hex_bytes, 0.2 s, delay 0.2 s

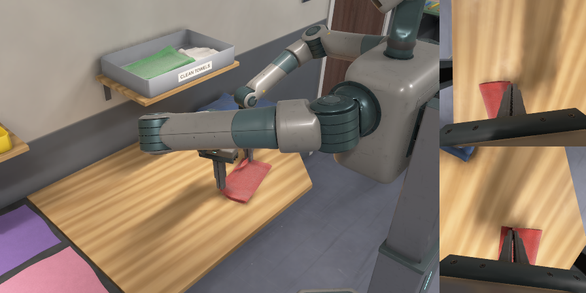R 114 986 1383, 7 100 -4, 89 -8 -46, 4. L 5 974 1201, 7 100 -4, -89 8 45, 3. Base. Camera 1015, 0 56 83, 100 0 0

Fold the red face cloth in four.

803805807800800800FFF7FB80180B800800800FFF800800800
